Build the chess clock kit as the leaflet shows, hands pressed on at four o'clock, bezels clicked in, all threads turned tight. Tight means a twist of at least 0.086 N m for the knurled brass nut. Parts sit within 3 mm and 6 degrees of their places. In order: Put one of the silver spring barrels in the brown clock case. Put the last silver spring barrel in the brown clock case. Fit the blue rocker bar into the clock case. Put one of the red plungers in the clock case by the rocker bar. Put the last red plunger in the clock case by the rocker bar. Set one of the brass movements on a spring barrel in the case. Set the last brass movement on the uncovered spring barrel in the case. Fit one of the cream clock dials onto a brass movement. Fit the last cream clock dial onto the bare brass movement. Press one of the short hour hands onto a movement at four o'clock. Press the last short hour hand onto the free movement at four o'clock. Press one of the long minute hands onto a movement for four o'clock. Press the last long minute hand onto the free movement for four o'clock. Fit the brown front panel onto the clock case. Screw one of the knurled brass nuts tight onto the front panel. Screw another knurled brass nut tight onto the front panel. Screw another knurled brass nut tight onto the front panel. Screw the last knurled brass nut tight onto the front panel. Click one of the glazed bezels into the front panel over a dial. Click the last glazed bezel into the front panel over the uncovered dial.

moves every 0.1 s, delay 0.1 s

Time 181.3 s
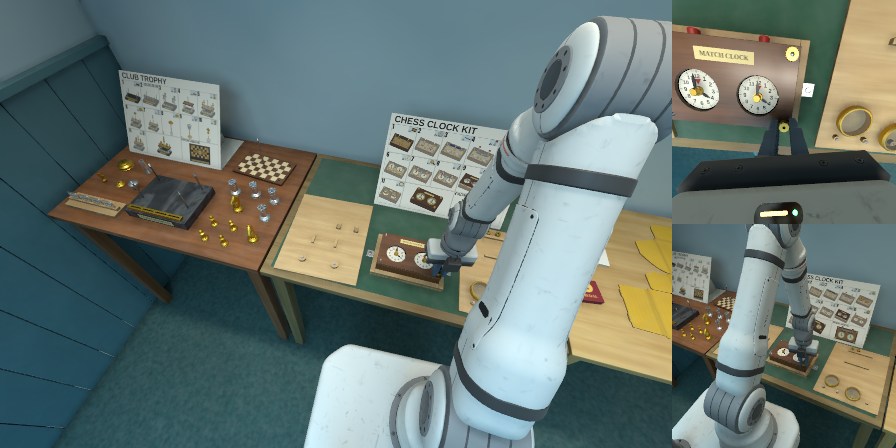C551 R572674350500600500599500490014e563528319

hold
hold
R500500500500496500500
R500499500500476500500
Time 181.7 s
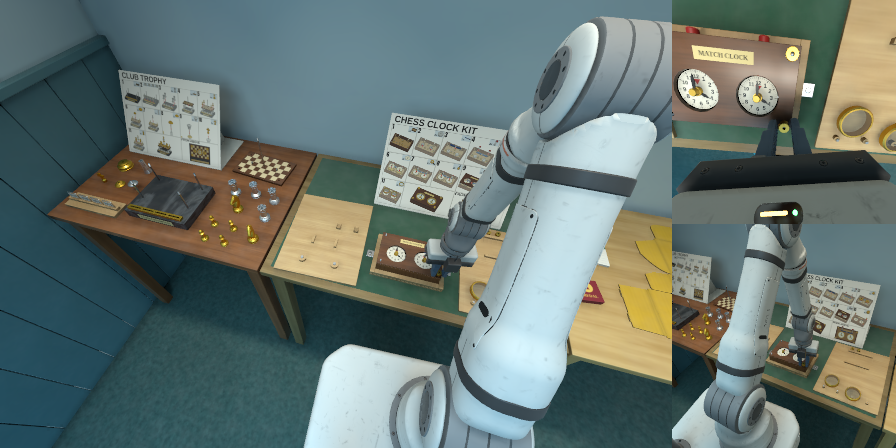C551 R572674350500600500600500492019e563528319

R500498500500455500500
R500498500500446500500
R500499500500444500500
R500500500500443500500
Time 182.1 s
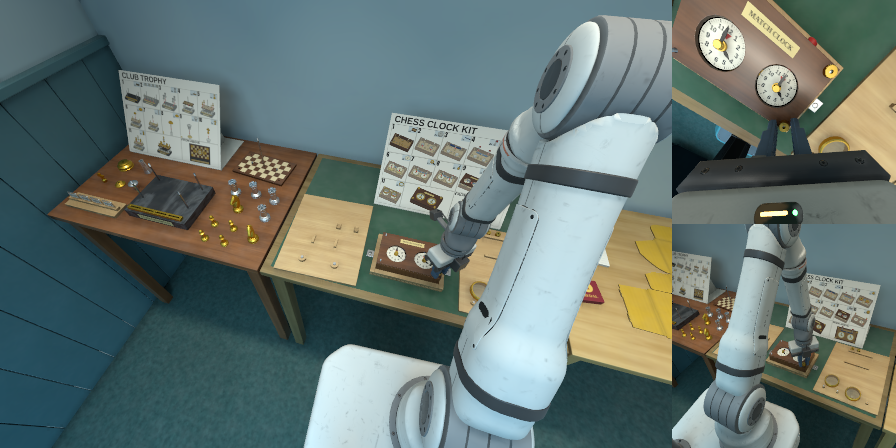C551 R572674350500600500579500561019e563528318

R500500500500443500500
R500500500500444500500
R500500500500444500500
R500500500499444500500
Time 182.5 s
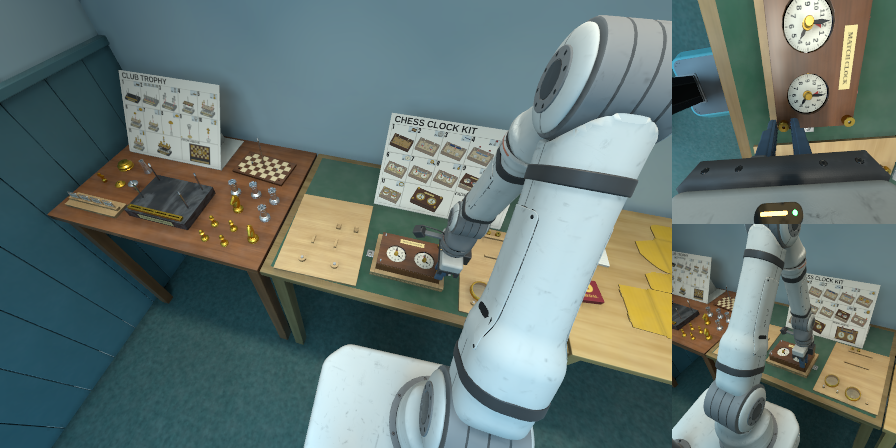C551 R572674350500600500497500600019e563528318

R500500500499443500500
R500499500500443500500
R500499500500444501500
R500500500499444500500
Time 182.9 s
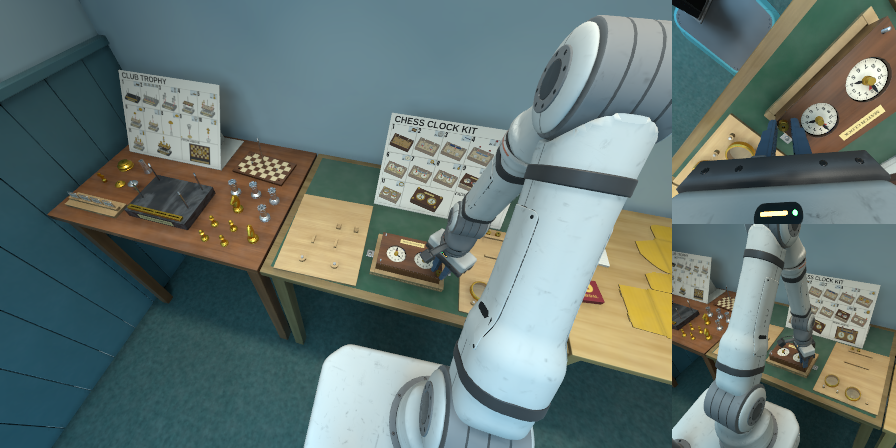C551 R572673350500600500423500564019e563528318

R500500500499444500500
R500500500500443500500
R500500499500443500500
R500500499500444500500
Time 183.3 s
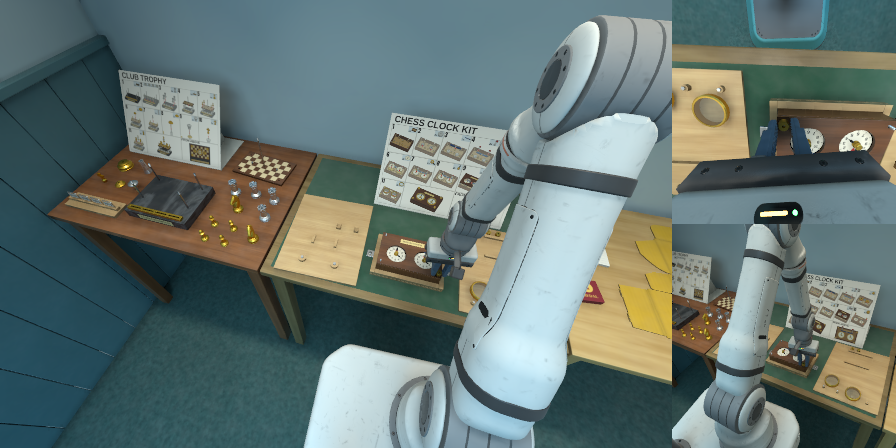C551 R572674350501600500401500485019e562528318

R500500500499444500500
R500500500499443500500
R500500500500443501500
R500499500500444501500
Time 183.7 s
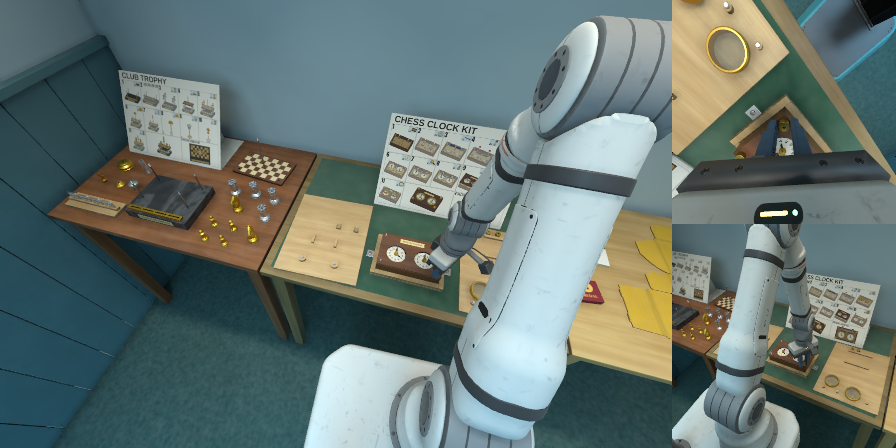C551 R572674350500600499445499416019e563528318

R500499500500444500500
R500500500500443500500
R500500500500443500500
R500500500500444500500
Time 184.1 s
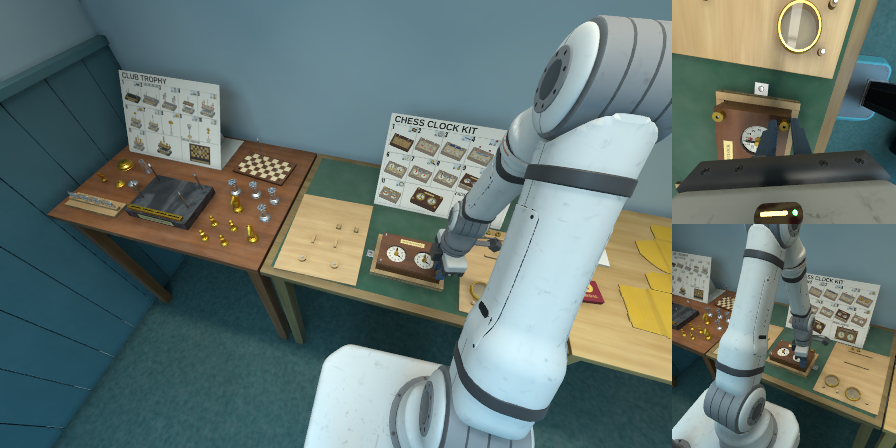C551 R572673350500600500526499404019e562528318

R500500500500444500500
R500500500500444500500
R500500500500447500500
R500500500500467500500
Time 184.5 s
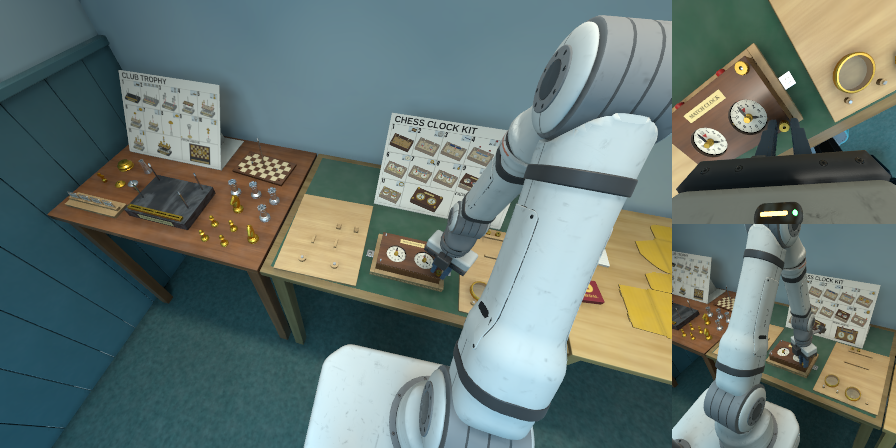C551 R572674350501600500586499450019e562528318

R500500500500488500500
hold
hold
R500499500500500500490
hold
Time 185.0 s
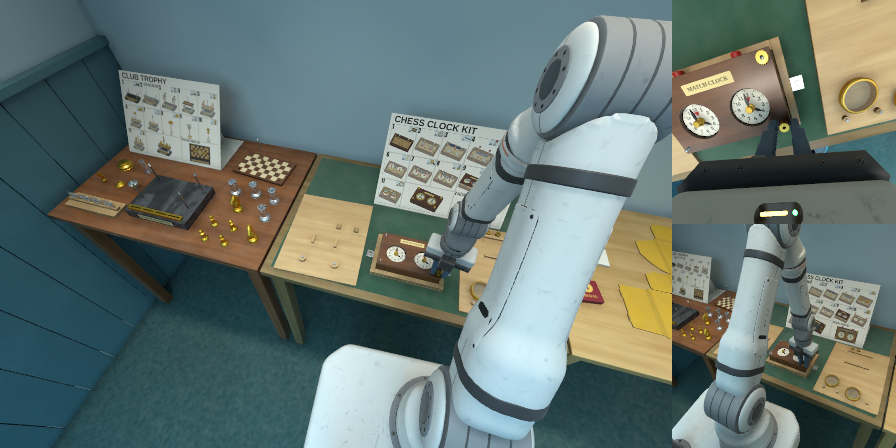C551 R572674350501600500589499454018e562528318

hold
hold
R500500500500504500500
R500500500500524500495
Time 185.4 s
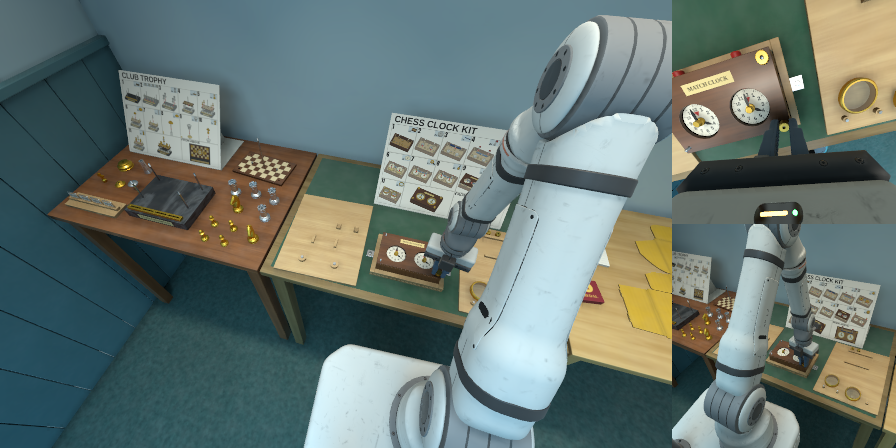C551 R572673350501600500588499452014e562528318

R500501500500545500500
R500501500500554500500
R499501500500556500500
R499501500500556500500
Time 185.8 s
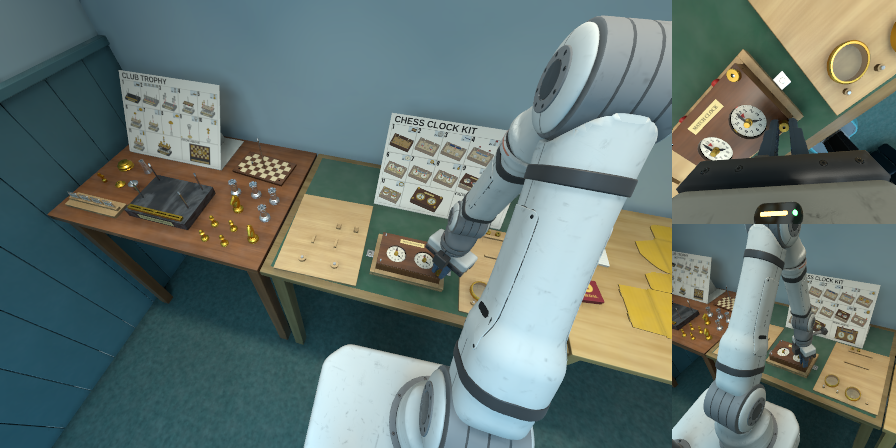C551 R572674350500600499533499405014e562528318

R499501500500556500500
R499501500500557500500
R499501500500557500500
R499501500500556499500
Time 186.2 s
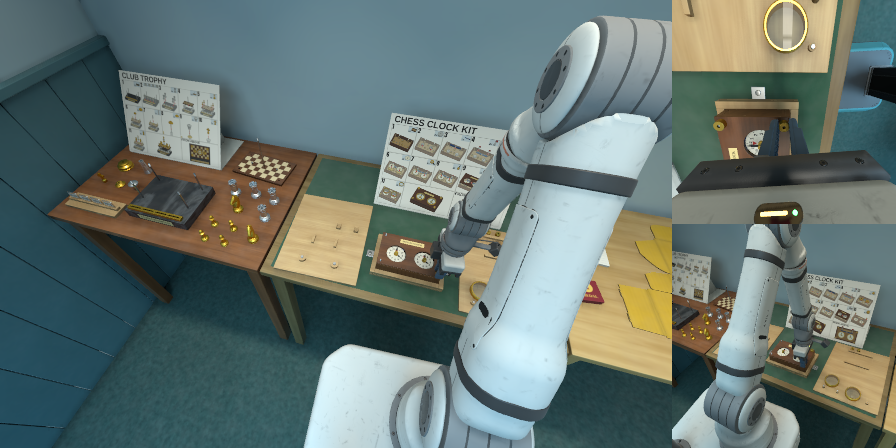C551 R572674350500600499451499413014e563528318

R499501500500556499500
R500501500501556500500
R500501501501556500500
R500501501500557500500
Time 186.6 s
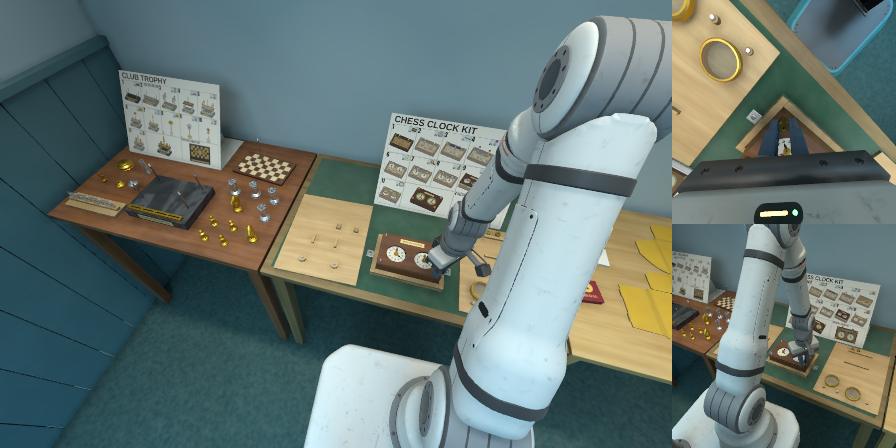C551 R572674350500600500405500468014e563528318

R500501501500557500500
R500501501500556500500
R500501501501556499500
R500501501501556499500
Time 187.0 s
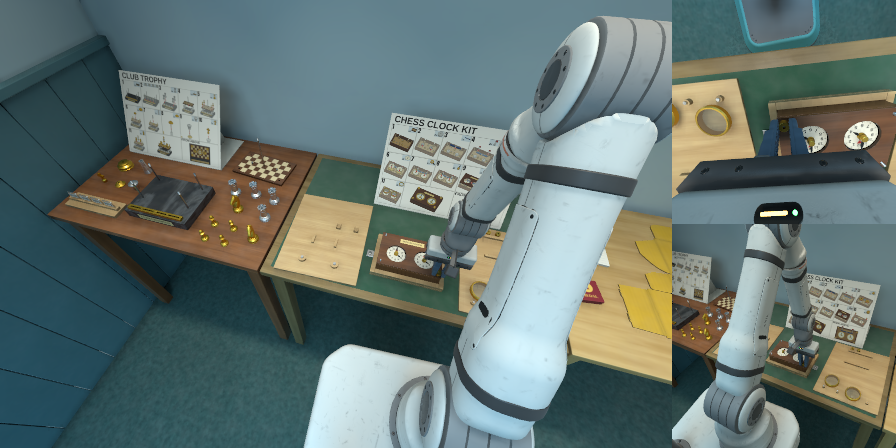C551 R572674350500600499419501558014e563528319

R500501500500556500500
R500501500500556500500
R500501500501556500500
R500501500501557500500
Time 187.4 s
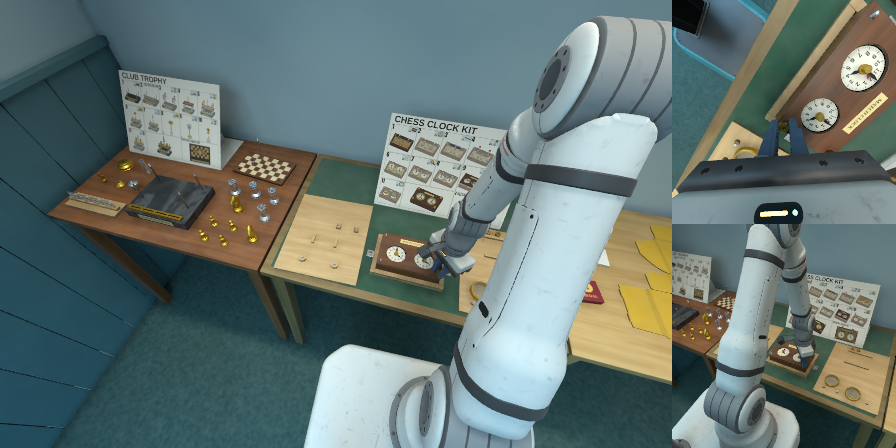C551 R572674350500600500488500599014e563528318

R500501500500557500500
R500501500500556500500
R500501500500556500500
R500501500500556499500
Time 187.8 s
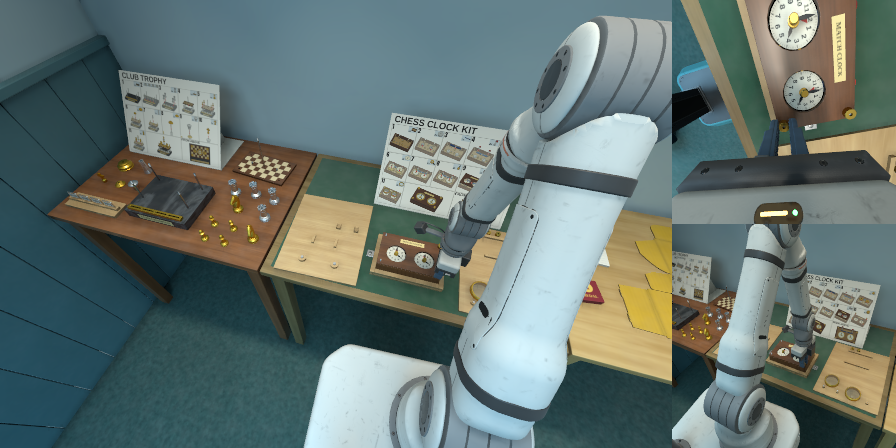C551 R572674350500600500566500575014e563528318

R500501500500556499500
R500501500500556500500
R500501500500553500500
R500501500500533500500
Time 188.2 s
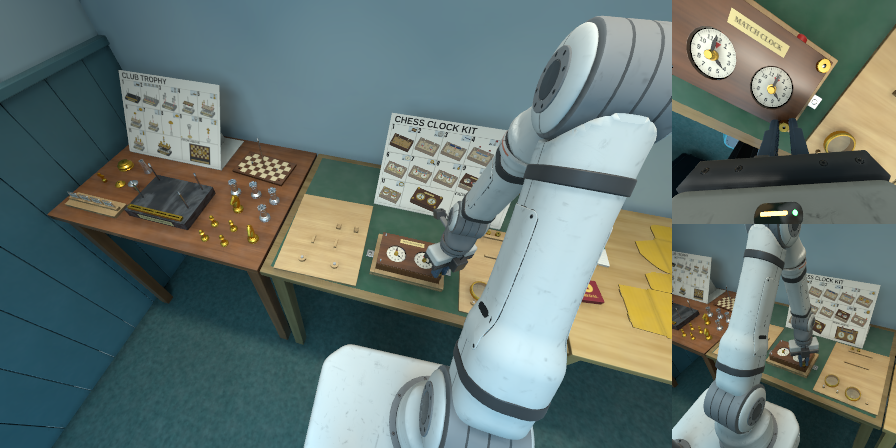C551 R572674350500600499599500512014e563528319

R500501500500512500500
hold
hold
R500501500500500500510
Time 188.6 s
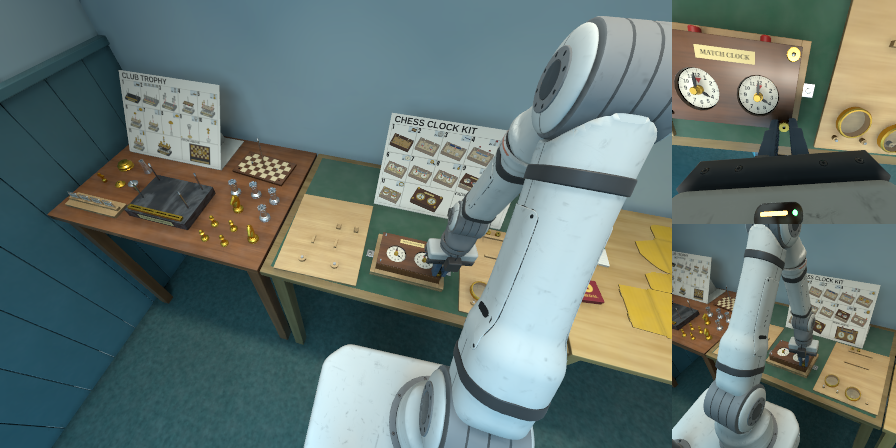C551 R572674350500600499600500491014e563528319

R500501500500500500505
hold
hold
R500499500500495500500
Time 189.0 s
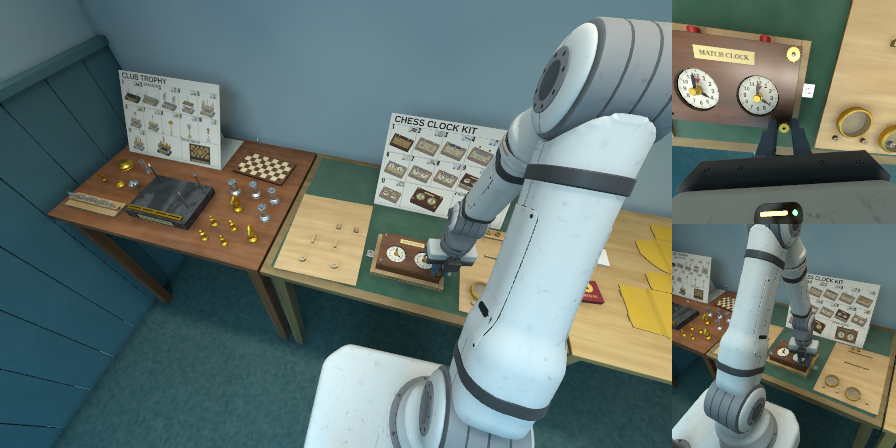C551 R572674350500600499600500491019e563528319

R500499499500476500500
R500499500500456500500
R500499500500446500500
R500499500500444500500
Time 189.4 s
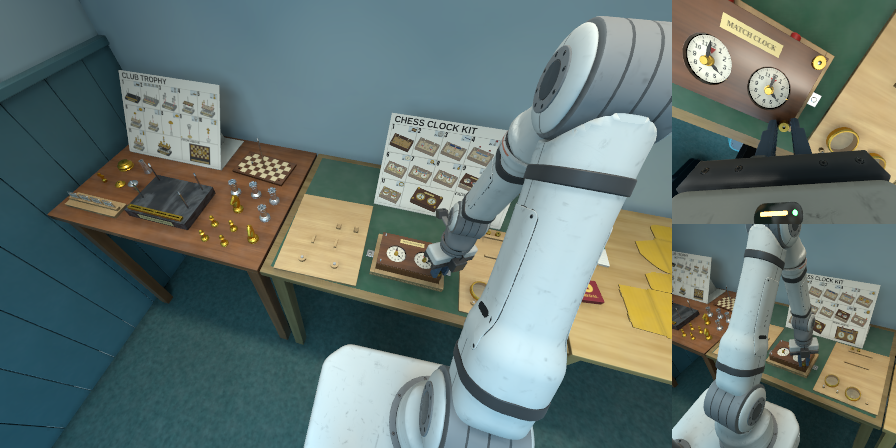C551 R572674350500600499590500544019e563528318

R500500500500443500500
R500500500500443501500
R500500500499444501500
R500500500500444500500
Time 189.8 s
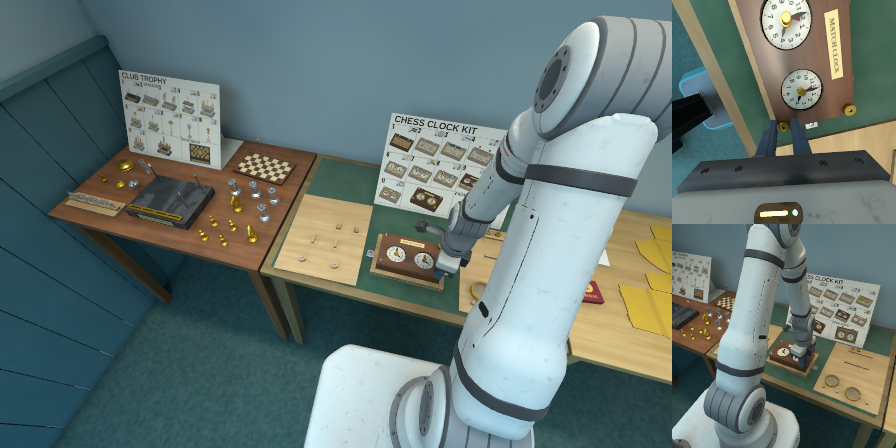C551 R572674350500600499516501599019e563528318

R500500500500443500500
R500500499500443500500
R500500500500444500500
R500500500500444500500
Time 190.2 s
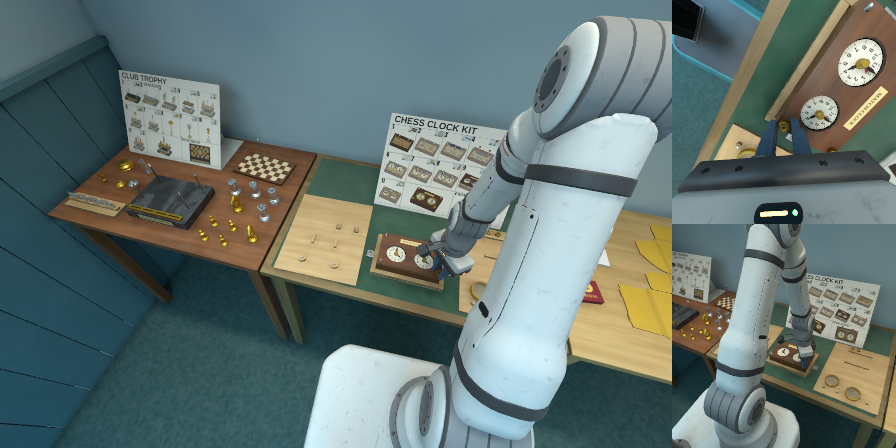C551 R572674350500600500446500584019e563528318

R500500500499444500500
R500500500499444500500
R500499500500443500500
R500499500500443501500
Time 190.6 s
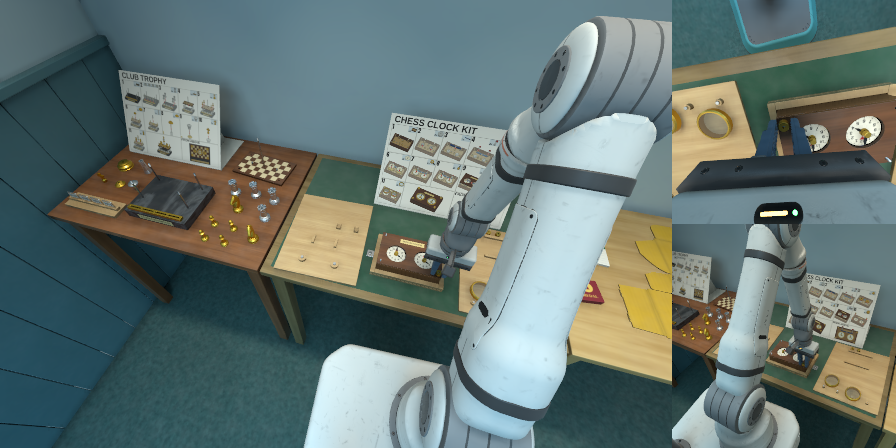C551 R572674350500600500401500515019e563528318

R500500500500444500500
R500500500500444500500
R500500499499444500500
R500500500499444500500
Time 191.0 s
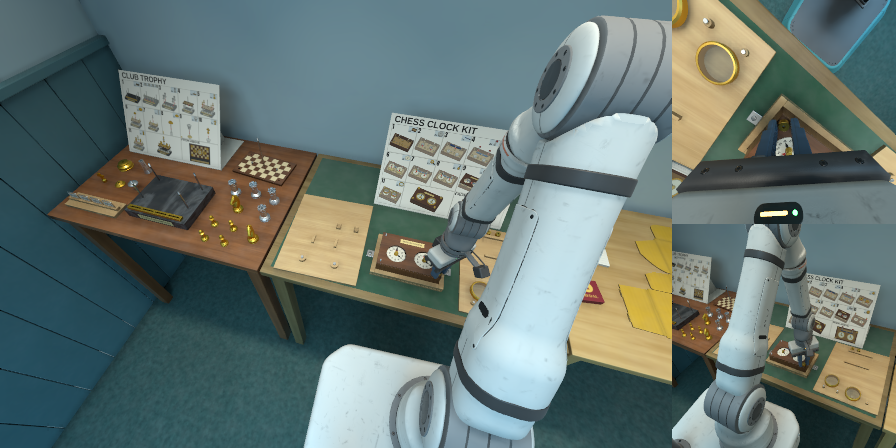C551 R572674350500600499430500429019e563528318

R500500500500443500500
R500500500500443500500
R500500500500444500500
R500500500500444500500
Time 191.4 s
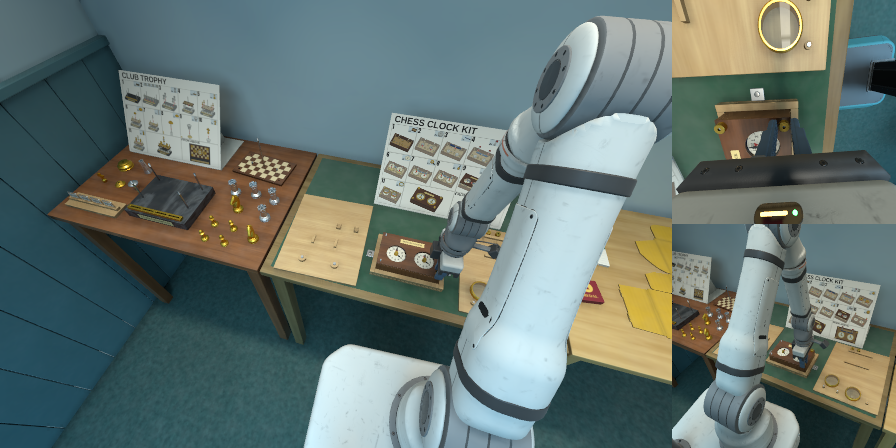C551 R572674350501600499496499400019e562528319

R500499500500444500500
R500499500500444501500
R500500500499444501500
R500500500500447500500
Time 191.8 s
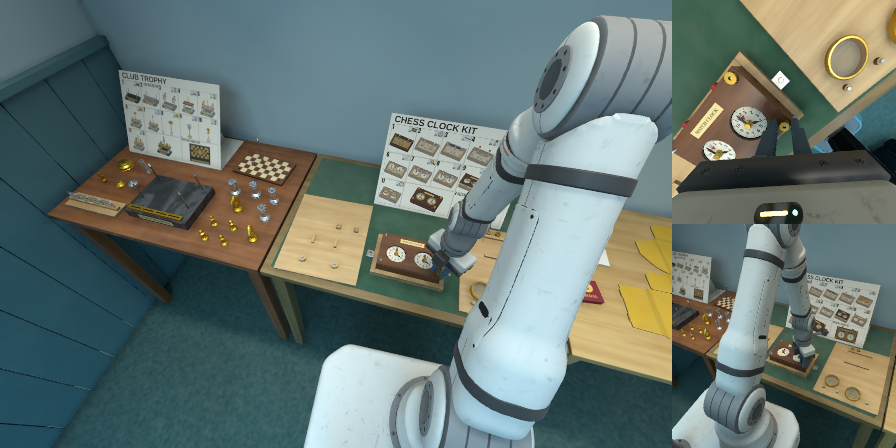C551 R572674350500600499571499430019e563528319

R500500500500466500500
hold
hold
hold
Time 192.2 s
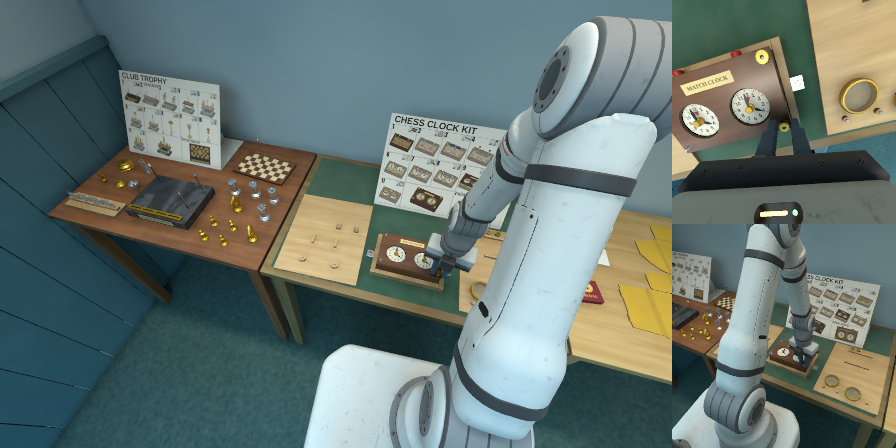C551 R572674350500600499589500454019e563528318

R500500499500500500490
hold
hold
hold
R500499500500504500500
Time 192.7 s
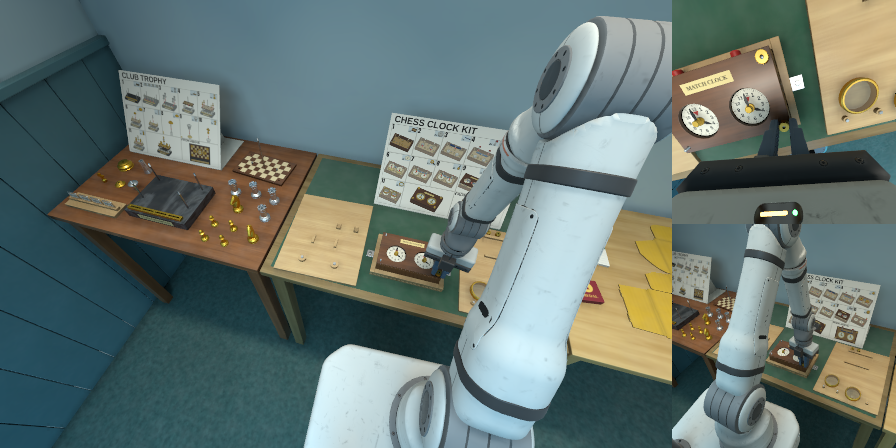C551 R572674350500600499589499454014e563528319

R500500500500523500500
R500500500500544500495
R500500500500555499500
R500500500500557499500
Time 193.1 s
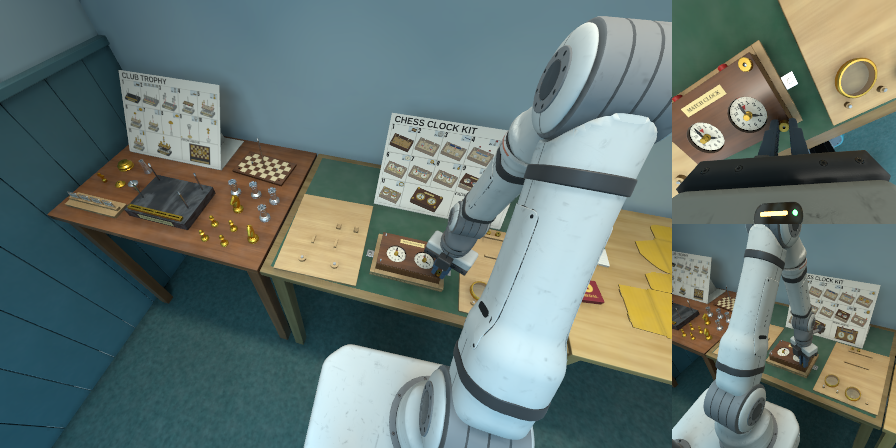C551 R572674350500600499552499415014e563528319

R500500500501556500500
R500500500501556500500
R500500500500556500500
R500500500500557500500
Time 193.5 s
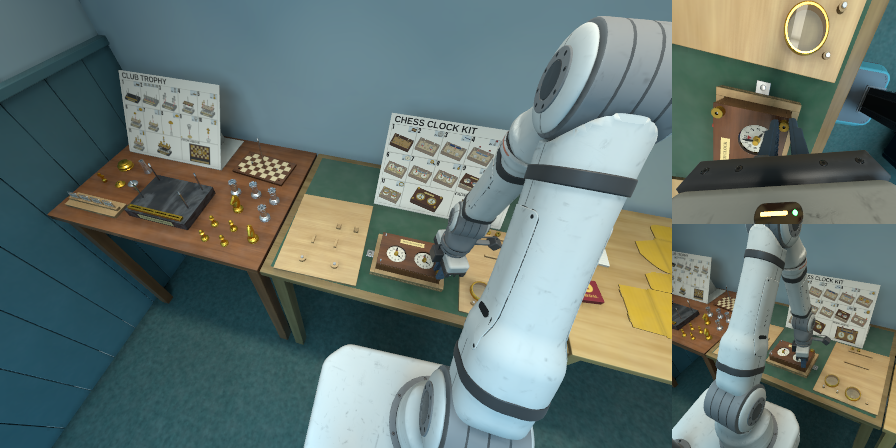C551 R572674350500600500471500404014e563528319

R500500500500557500500
R500500500500557500500
R500500500500556500500
R500500500500556499500
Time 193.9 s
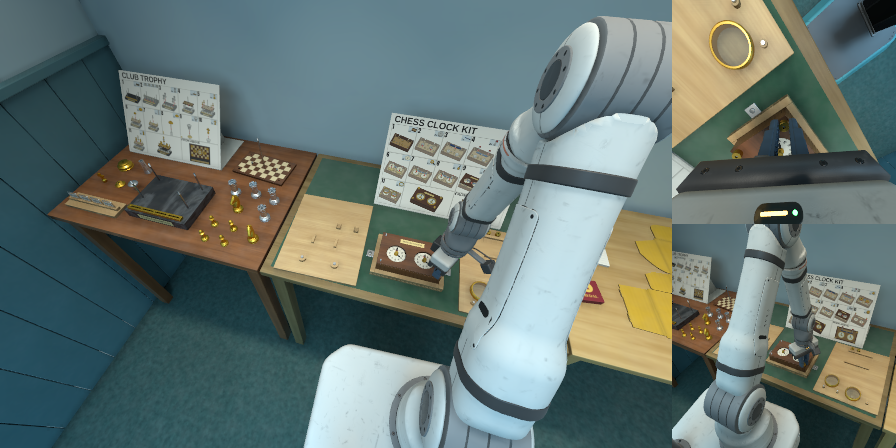C551 R572674350500600500409500458014e563528319

R500500500500557499500
R500500500500557500500
R500500500500556500500
R500500500500556500500
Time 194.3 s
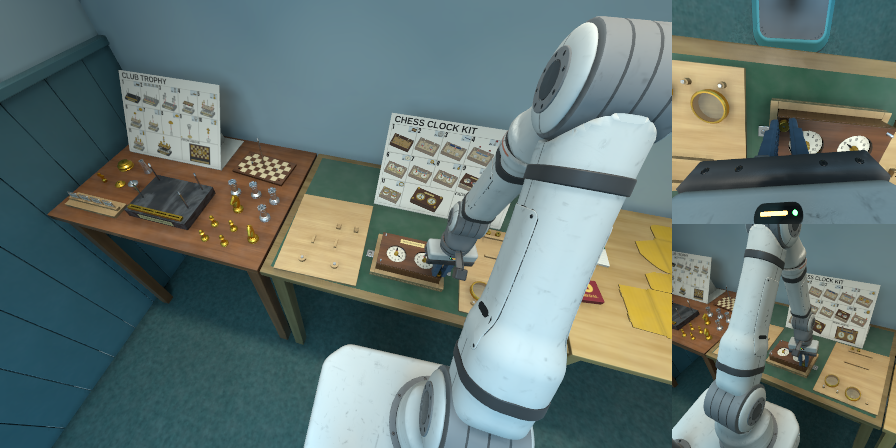C551 R572674350500600499405500530014e563528319

R500500500501557500500
R500500500501557500500
R500500500500556500500
R500500500500556500500
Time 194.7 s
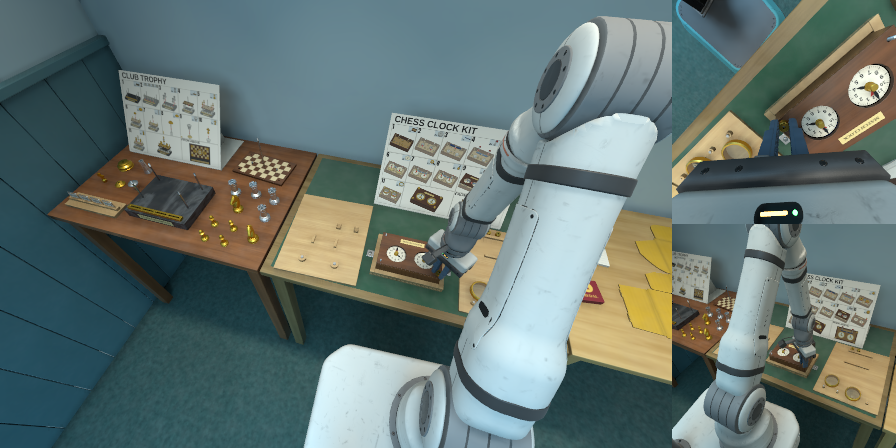C551 R572674350500600500459500591014e563528319

R500500500500557500500
R500500500500557500500
R500500500500556499500
R500500500500556499500
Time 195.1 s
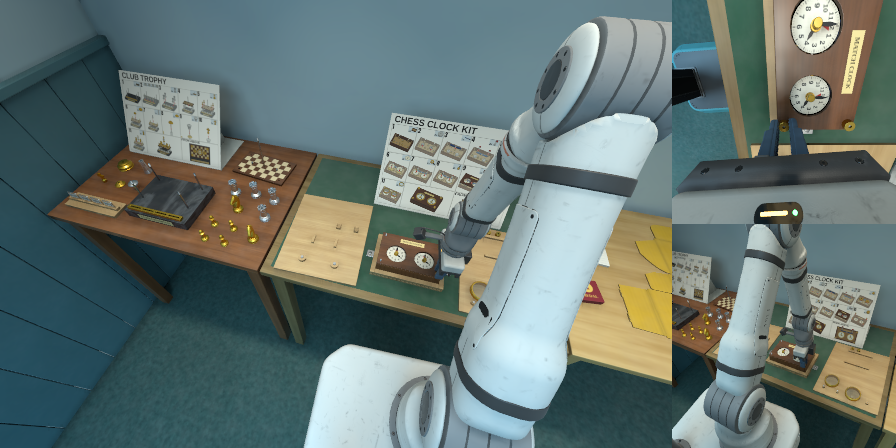C551 R572674350500600499550500587014e563528319

R500500500500556500500
R500500500501557500500
R500500500501557499500
R500500500500553499500
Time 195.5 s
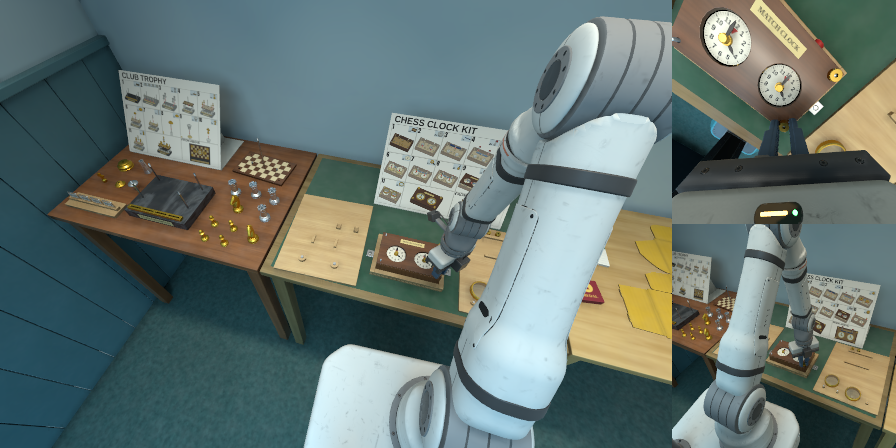C551 R572674350500600500598500520014e563528319

R500500500500533500500
R500500500500512500500
hold
hold
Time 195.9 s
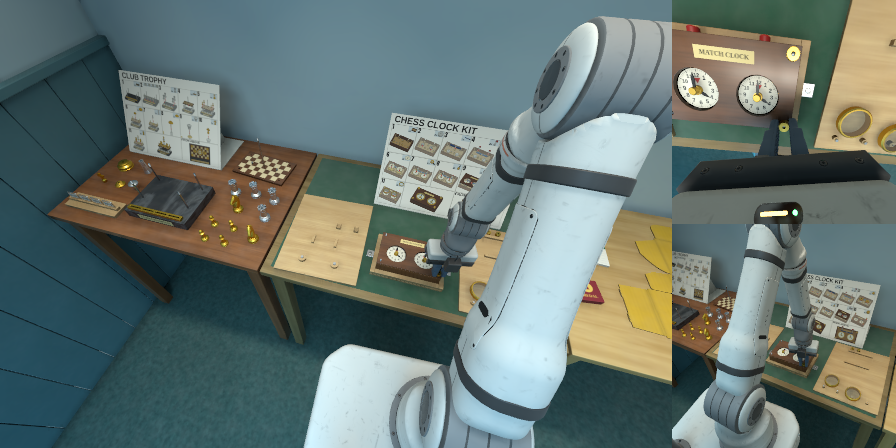C551 R572674350500600500600500491014e563528319

R500500500500500500510
R500500500500500500505
hold
hold
R500500500500496500500
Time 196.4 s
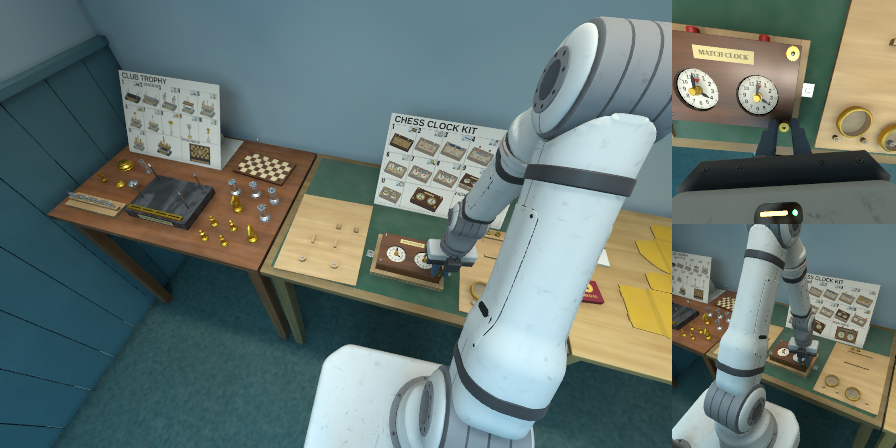C551 R572674350500600499600500490019e563528319

R500500500500476500500
R500499500500455500500
R500499500500446500500
R500499500500444500500
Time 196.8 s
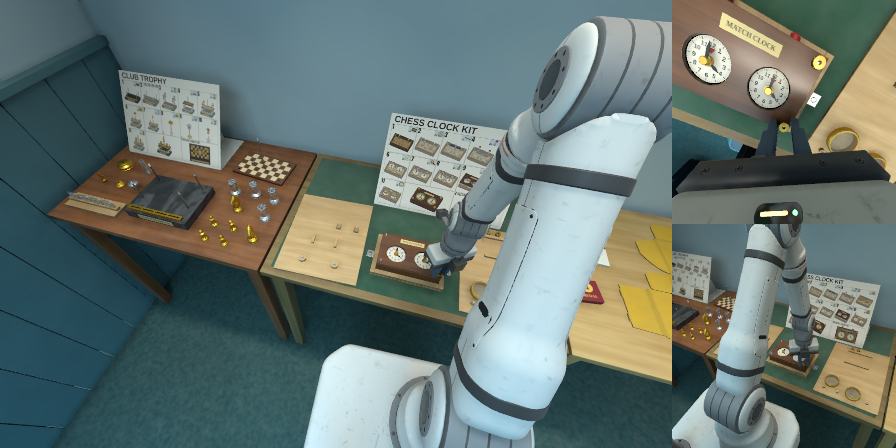C551 R572674350501600500590500544019e563528319

R500500500500443500500
R499500500499443500500
R499500500499444501500
R500500500500444501500
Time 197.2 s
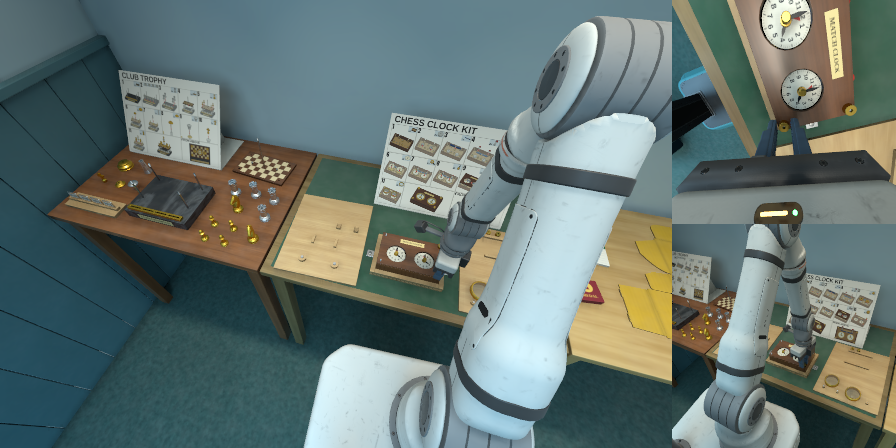C551 R572674350500600499517501599019e563528319

R501500500500443500500
R500499500500443500500
R500500500500444500500
R500500500500444500500
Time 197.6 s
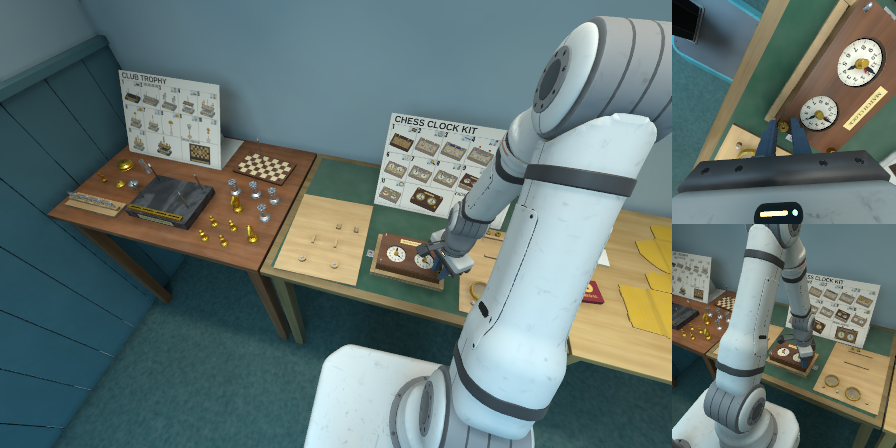C551 R572674350500600500446500584019e563528319

R500500500499443500500
R500499500499443500500
R500500499500443500500
R500500499500444500500
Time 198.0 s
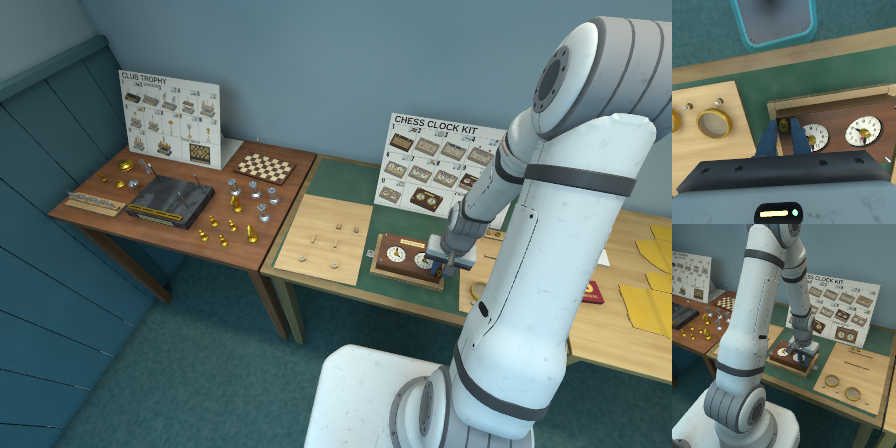C551 R572674350500600500401500515019e563528319

R500500500500444500500
R500500501500444500500
R500500500499443500500
R500499500499443500500
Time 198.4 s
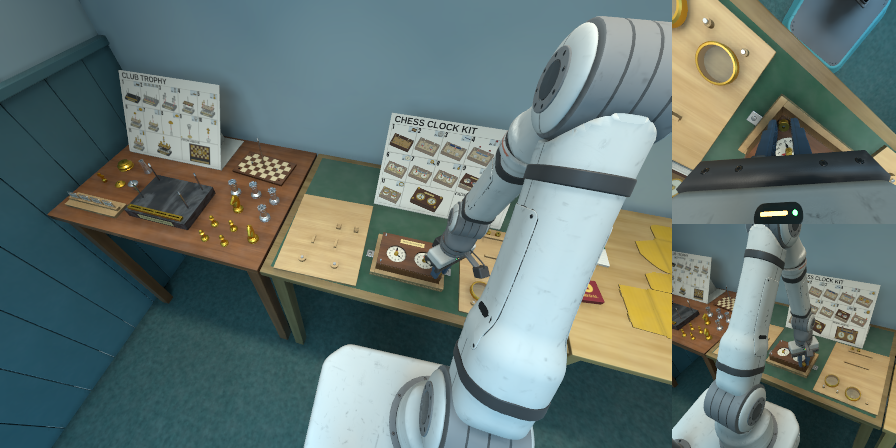C551 R572674350500600499430500428019e563528319

R500499500500444500500
R500500500500444500500
R500500499500443500500
R500500500500443501500
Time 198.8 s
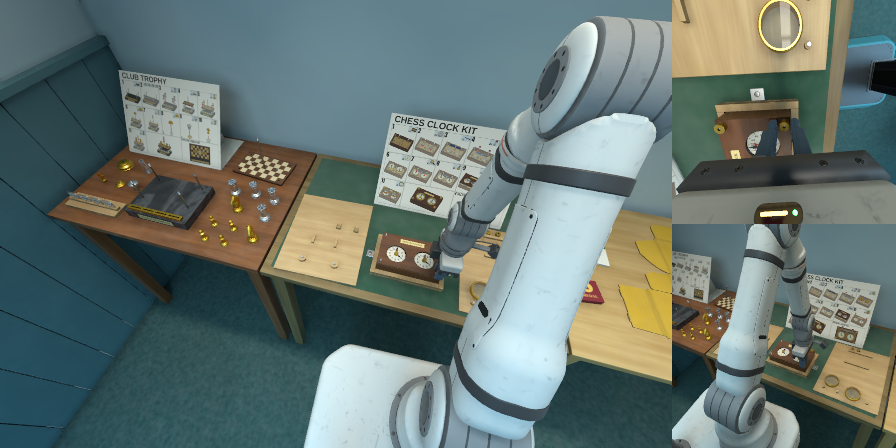C551 R572674350500600500507500400019e562528319

R500500500500444500500
R500500500500444500500
R500500500500443500500
R500500500500447500500
